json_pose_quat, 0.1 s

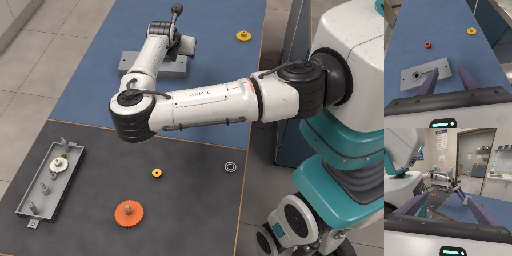R 275 -197 428, 16 97 -19, 97 -19 -16, 128. L 535 253 112, 49 -43 -76, -65 -76 0, 62. Base. Camera -312 654 883, 57 -29 -77, -46 -89 0
{"right": {"position": [0.275, -0.197, 0.428], "rotation": [0.451, -0.628, -0.450, -0.448], "gripper": 0.128}, "left": {"position": [0.535, 0.253, 0.112], "rotation": [0.123, 0.879, -0.326, 0.327], "gripper": 0.062}, "base": [0.000, 0.000, 0.000]}

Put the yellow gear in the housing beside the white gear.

{"right": {"rotation": [0.451, -0.628, -0.449, -0.448]}, "left": {"position": [0.552, 0.202, 0.112], "rotation": [0.132, 0.868, -0.349, 0.327]}}
